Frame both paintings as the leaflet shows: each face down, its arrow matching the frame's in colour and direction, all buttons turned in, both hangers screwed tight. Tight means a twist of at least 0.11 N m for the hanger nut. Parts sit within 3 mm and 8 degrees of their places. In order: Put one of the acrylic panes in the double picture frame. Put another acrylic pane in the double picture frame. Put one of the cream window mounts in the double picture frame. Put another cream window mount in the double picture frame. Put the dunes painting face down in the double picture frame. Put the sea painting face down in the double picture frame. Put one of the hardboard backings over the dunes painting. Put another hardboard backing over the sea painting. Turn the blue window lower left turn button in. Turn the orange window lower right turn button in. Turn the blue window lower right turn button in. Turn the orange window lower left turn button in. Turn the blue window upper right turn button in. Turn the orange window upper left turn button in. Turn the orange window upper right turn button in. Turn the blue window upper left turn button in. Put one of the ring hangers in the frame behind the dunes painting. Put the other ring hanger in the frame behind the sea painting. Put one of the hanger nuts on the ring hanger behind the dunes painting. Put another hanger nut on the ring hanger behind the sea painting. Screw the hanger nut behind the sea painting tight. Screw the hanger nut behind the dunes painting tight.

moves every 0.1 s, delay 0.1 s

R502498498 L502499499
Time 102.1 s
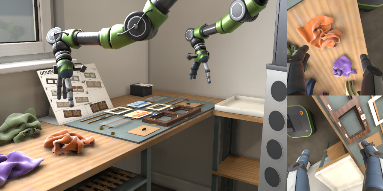C512 R579574706500600500456500590126t500425646i512574647m488574647e617488655 L430574578500600500544500410126t500575645i512426647m488426647e502505564

hold
hold
hold
hold
hold
R503499498
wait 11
R502498498500501500500t500501500i500499500m500499500 L502498500500500501500t500499500i500501500m500501500
R502498499500505500500t500509500i500495500m500495500 L504498501502500505500t500495500i500505500m500505500
R503498500500512500500t500505500 L508499502504499510500i500505500m500505500
R505497503500524500500t500504500i500496500m500496500 L518500504509494519500t500495500i500505500m500505500
R507497504500536501500t500504500i500496500m500496500 L528499507514487526500t500495500i500504500m500504500
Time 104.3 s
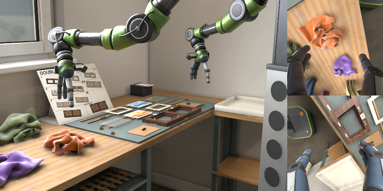C512 R579574707501600500460500592120t500431646i512569647m488569647e618488655 L430574578496600501544503410124t500571646i512430647m488430647e506508563

R511497505501548501500i500496500m500496500 L538499510520474529500t500495500i500505500m500505500
R514497504501557501500t500501500i500499500m500499500 L544498512526463527500t500497501i500502501m500502501
R518498502500562501500t500504501i500497501m500497501 L546498513529453518500t500499500i500501500m500501500
R521500500499565501500t500500499i500501500m500501500 L545499514530447509500t500498500i500501500m500501500
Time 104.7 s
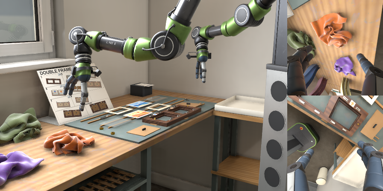C512 R581574709500600501506499600113t500435646i512565647m488565647e625495653 L439574582466593515558533426113t500566646i512435647m488435647e529522555

R524502497499566501500t500504500i500497500m500497500 L542500515529444498500t500494501i500505501m500505501
R528504495499567501500t500505501i500496501m500496501 L540501515527443489500t500500499i500500499m500500499
R532506491500567501500t500498499i500500499m500500499 L540502516525444481500
R536507488500567501500t500497499i500501499m500501499 L542503516522445475500t500503499i500498499m500498499
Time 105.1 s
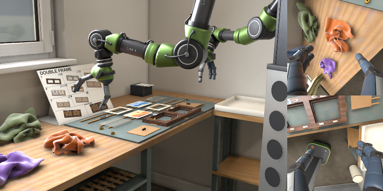C512 R588574709501600500570499571107t500438646i512563648m488563648e637510643 L452574586450585517584552484107t500562646i512438648m488438648e545527549

R541509485500566501500 L546504518516447469500
R545510483500566501500 L549505520510449464500
R549512480500566501500 L551506522503454463500
R552514478500566500500 L550507522497459465500
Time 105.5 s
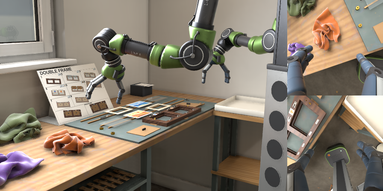C512 R600577705501600500600499505111t500435645i512564647m488564647e648522625 L466576592469595510586523545112t500565645i512436647m488436647e548528548

R553515476500563500500 L549508521496459474500
R552515476501558500500 L549509520498455485500
R548514477501551500500 L553510519500448493500
R544512479501544500500 L556511520501442498500
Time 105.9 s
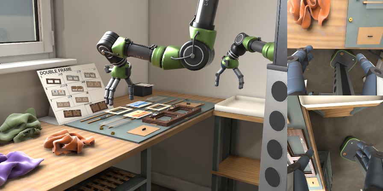C512 R616582698500600499579499439111t500435645i512564647m488564647e657528606 L482579599498600500560502580112t500565645i512436647m488436647e551528548

R534509483501533500500 L556512519501441500500
R524507488501522499500 L552513519501443500500
R513504494500512499500 L545512517502450501500
R506502497500506499500 L537511515502458501500
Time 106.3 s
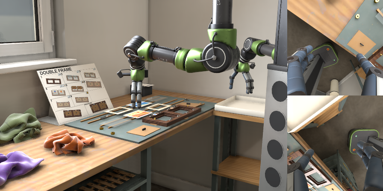C512 R628585693499600500548500412111t500435645i512564647m488564647e660529594 L500583605501600498501502600112t500565645i512436647m488436647e569529538

L527508511502469501500
L519505508502479501500
L511502504502488501500
hold
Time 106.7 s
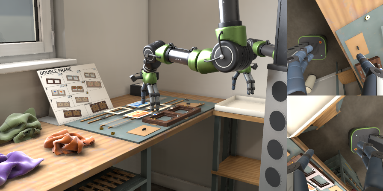C512 R630586692500600500543500410111t500435645i512564647m488564647e661529593 L510586609500600499462501592112t500565645i512436647m488436647e574527529

hold
R500500499
hold
hold
hold
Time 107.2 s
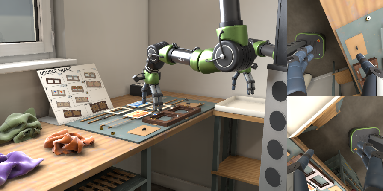C512 R630586692500600500543500410111t500435645i512564647m488564647e661529593 L511586610500600501457499590112t500565645i512436647m488436647e575527528

hold
R501499498 L501499498
L501499497499500500500
R501499498
L501500498
hold
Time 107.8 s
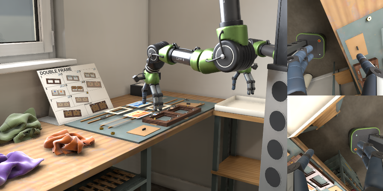C512 R630586692500600500543500410111t500435645i512564647m488564647e661529593 L511586609500600500457500590112t500565645i512436647m488436647e575527528

hold
B501499501
B506497504
B513493508
B521489513
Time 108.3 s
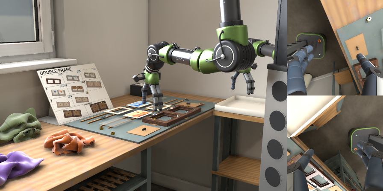C512 R629585693500600500544500410111t500435645i512564647m488564647e661529594 L511586610500600500457500590112t500565645i512436647m488436647e575527528

B528486517
B534483521
B540479525
B546477529
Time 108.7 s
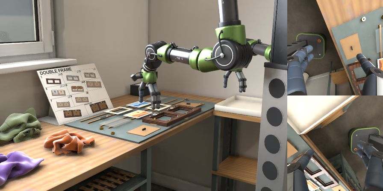C512 R621586708500600500549500413111t500435645i512564647m488564647e659529608 L508586618500600500452500588112t500565645i512436647m488436647e576527539

B551475532
B555473535
B558471537
B561470538
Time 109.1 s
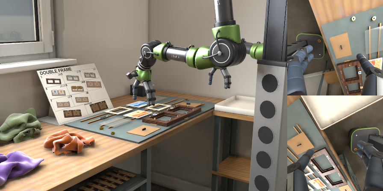C512 R605586732500600500557500418111t500435645i512564647m488564647e653529636 L501586632500600500443500582112t500565645i512436647m488436647e577527559

B562469539
B563469539
B563469539
B562469539
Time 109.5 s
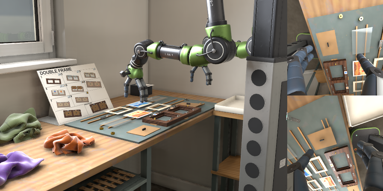C512 R583586760500600500566500425111t500435645i512564647m488564647e642529669 L492586648500600499434500575112t500565645i512436647m488436647e576527583

B560470538
B557472536
B553474533
B549476531
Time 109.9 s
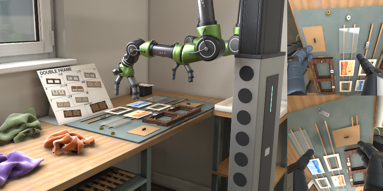C512 R559586783500600500574500433111t500435645i512564647m488564647e628529699 L481586661500600499426500567112t500565645i512436647m488436647e572527607

B544478528
B538480524
B532483520
B525487516
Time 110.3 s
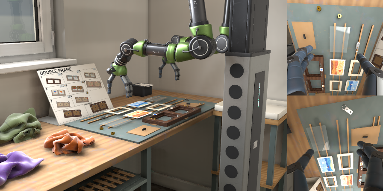C512 R541586797500600500579500439111t500435645i512564647m488564647e615529721 L473586670500600499421500561112t500565645i512436647m488436647e567527624

B518491511
B510495507
L501499497501500500500
hold
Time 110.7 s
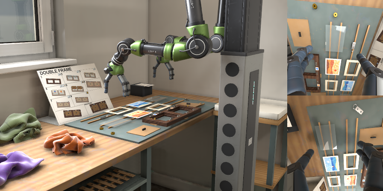C512 R534586802500600500581500442111t500435645i512564647m488564647e609529729 L469586673500600499419500559112t500565645i512436647m488436647e565527631

hold
hold
hold
hold
